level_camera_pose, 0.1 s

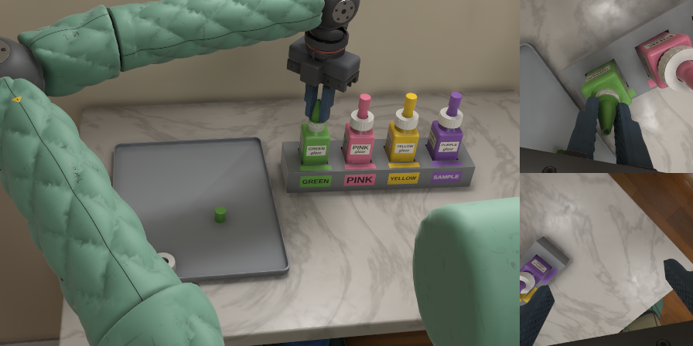R 548 547 972, 0 100 0, 90 0 -43, 110. L 128 684 990, 0 100 0, 81 0 -59, 17. Camera 829, 3 64 77, 100 -4 0
R637637493500600500590500457110 L532671498500600500581500441017

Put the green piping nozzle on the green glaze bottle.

L532671498500600500581500441056
